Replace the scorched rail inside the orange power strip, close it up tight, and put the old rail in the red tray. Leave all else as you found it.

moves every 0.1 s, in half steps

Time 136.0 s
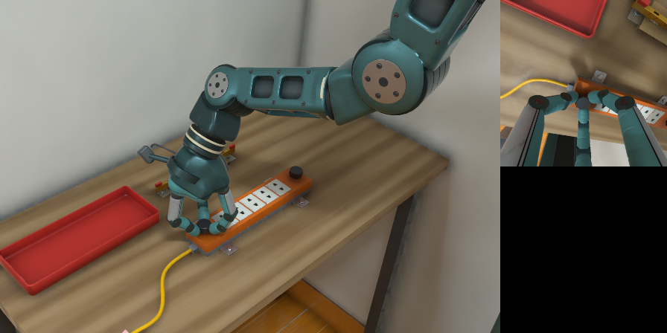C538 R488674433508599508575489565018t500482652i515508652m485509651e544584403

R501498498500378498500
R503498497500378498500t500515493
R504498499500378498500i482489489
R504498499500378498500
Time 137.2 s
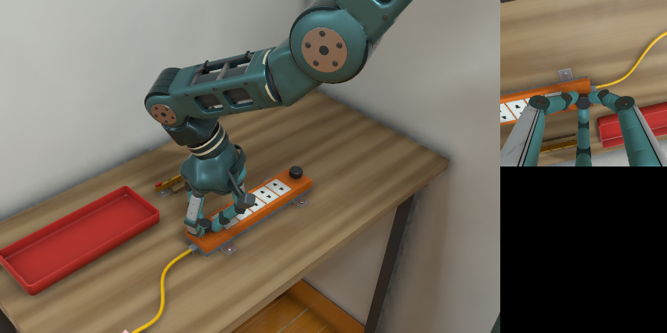C538 R488674433490599498402489485018t500482652i514508652m485509651e525577408

R500500502500378500500
R500500502500378502500
R500500500500376502500
R500500500500376502500
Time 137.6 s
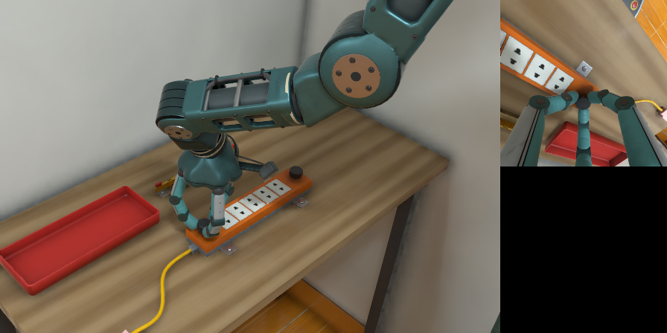C538 R488674433495599490447489416018t500482652i514508651m485509651e533581402

R498500500500378502500
R498500500501378504500
R500500498501382504500
R500500498501386504500
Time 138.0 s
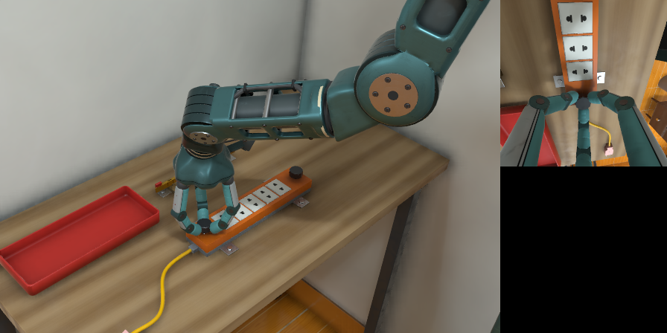C538 R488674433505599490527489404018t500482652i514508651m485509651e543584398

R500500498501396504500
R500500498499408502500
R498500499499418502500i483489490m517489490
R498500500499446504500
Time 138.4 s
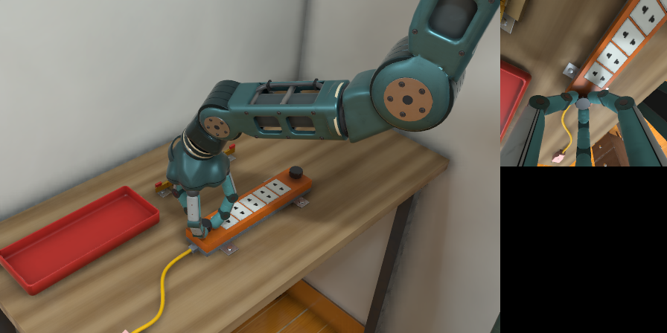C538 R488674433510599494578488438018t500482652i514508652m485509651e548585397

R500498500501478504500
hold
hold
R498500500499500502500t500513494i486491492m514491492
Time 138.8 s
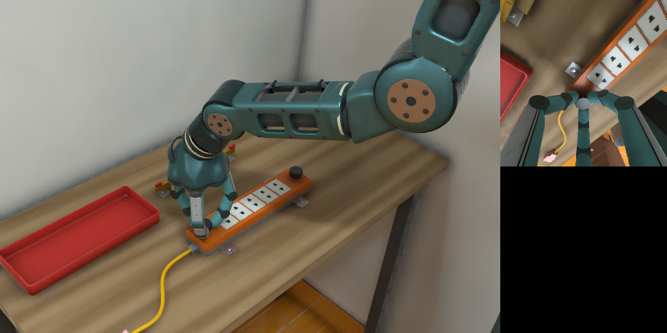C538 R488674433509599495581489442018t500482652i514508652m485509651e549586397

Rt500505498i495496498m505496498
R500498500t500499500i501500500m499500500
Rt500499500
Rt500498500i501501500m499501500
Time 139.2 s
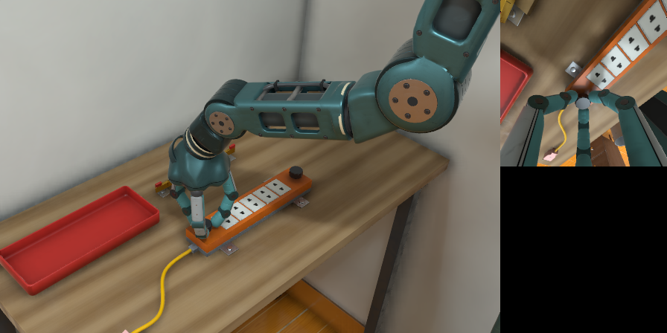C538 R488674433509599494581490442022t500480652i516509652m483510652e549586397

Rt500498500i502501500m498501500
Rt500495500i505503500m496503500
Rt500494500i507504500m494504500
hold
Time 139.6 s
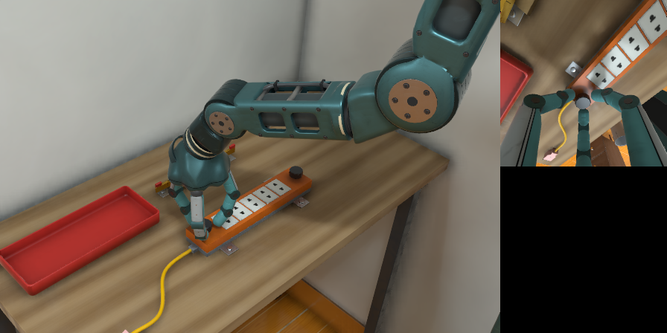C538 R488674433508599494581490442033t500474652i521512652m479512652e549586397

hold
hold
hold
R500498500
R500490500
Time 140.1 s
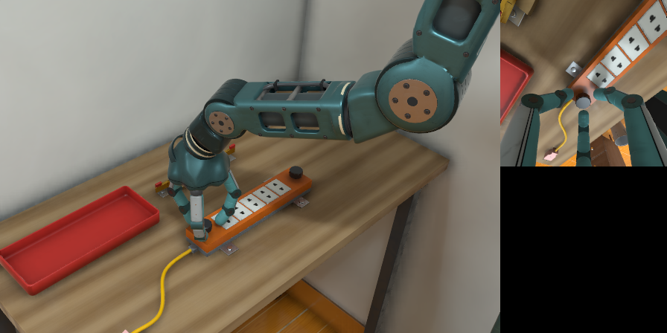C538 R488673433508599494581490442037t500473652i523513652m477514652e549586397

R500480498
R500472498
R502468500500502498500
R507476504500522498500
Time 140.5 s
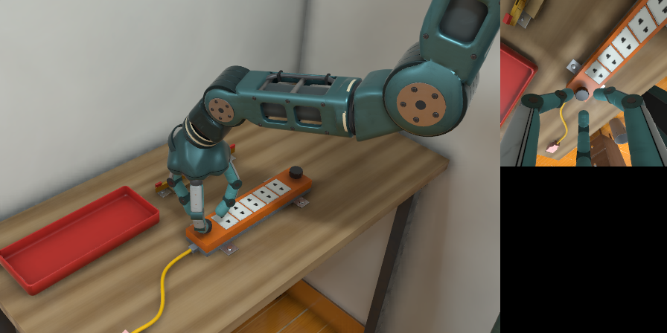C538 R488667433509599494580489441037t500473652i523513652m477514652e551586396

R511486512500548500500
R519494518500578500500
R524494523500598500500
R525494527500610500500
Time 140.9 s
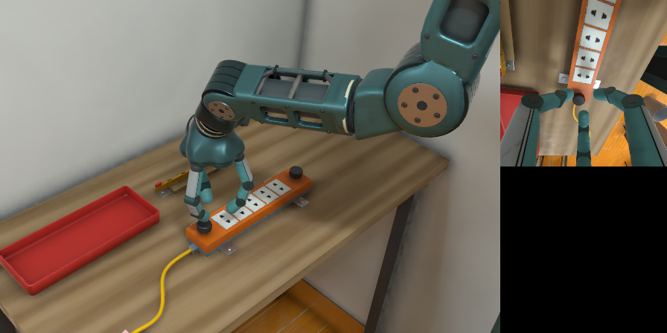C538 R492666436504599490535489407037t500473652i523513652m477514652e551586396

R525494527500612500500
R527496526500614500500
R527496524500612498500
R527496524500612498500
